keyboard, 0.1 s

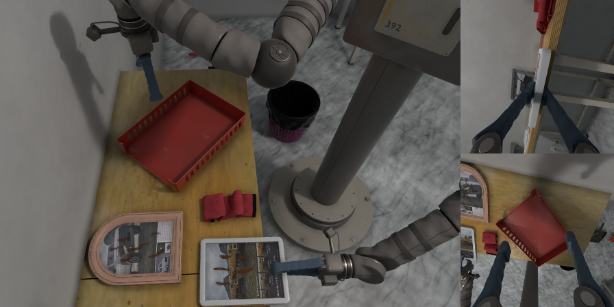R -206 615 640, 0 100 0, -39 0 92, 124. L 137 893 223, -100 0 -4, 0 100 0, 4. Camera 901, 1 83 55, 100 -1 0

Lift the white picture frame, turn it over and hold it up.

L> x4
